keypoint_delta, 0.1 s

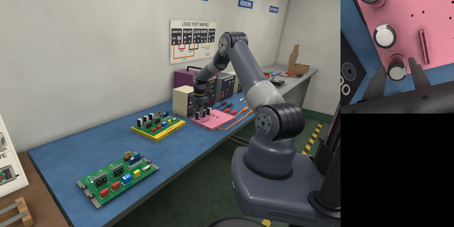R 176 489 1098, 0 100 0, 66 0 -75, 41. Base. Camera 540, 0 41 91, 100 -1 0

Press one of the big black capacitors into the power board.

R500505499500500501500500501 B500500500
